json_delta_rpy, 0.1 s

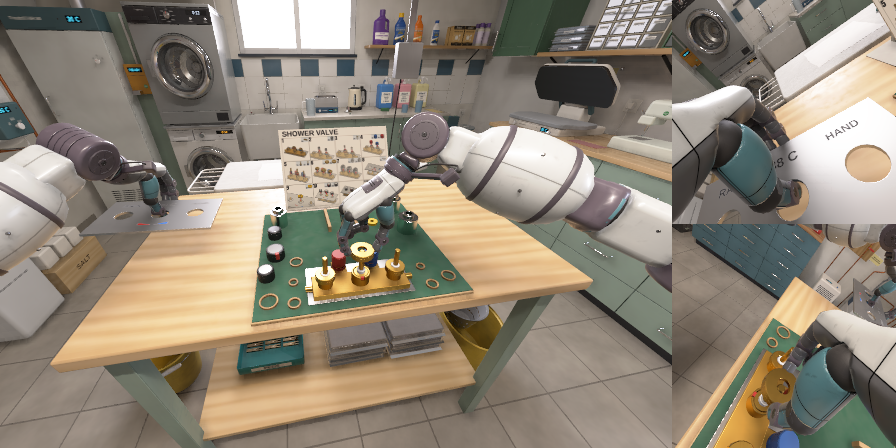R 658 -149 135, -1 0 -100, -4 100 0, 28, tips 21 26 153, 22 92 154, 9 56 79. L 924 345 143, 19 0 -98, -98 0 -19, 50, tips 22 -23 153, 30 -93 155, 6 -94 155. Base. Head -10 33. Camera 239 -15 479, 83 -14 -55, -17 -99 0

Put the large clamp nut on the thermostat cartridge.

{"right": {"position": {"x": 0.1, "y": 0.1, "z": -10.9}, "grip": 0.11}, "left": {"grip": 0.29}}
